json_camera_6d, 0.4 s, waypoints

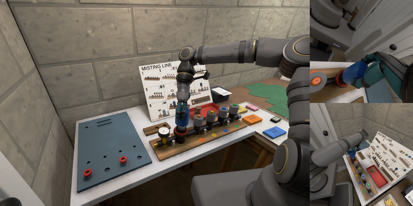R 107 38 545, 2 87 50, -37 47 -80, 46, tips 12 11 104, 20 69 105, 6 70 105. Camera 1283, -3 -87 -50
{"arm": {"position": [0.107, 0.038, 0.545], "rotation": [0.929, 0.166, -0.329, -0.368, 0.470, -0.802], "gripper": 0.046, "thumb": [0.012, 0.011, 0.104], "index": [0.020, 0.069, 0.105], "middle": [0.006, 0.070, 0.105]}}

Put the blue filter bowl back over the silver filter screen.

{"arm": {"position": [0.106, 0.058, 0.557], "rotation": [0.999, -0.006, -0.034, -0.026, 0.496, -0.868], "gripper": 0.032, "thumb": [0.013, 0.032, 0.101], "index": [0.019, 0.059, 0.105], "middle": [0.005, 0.058, 0.103]}}
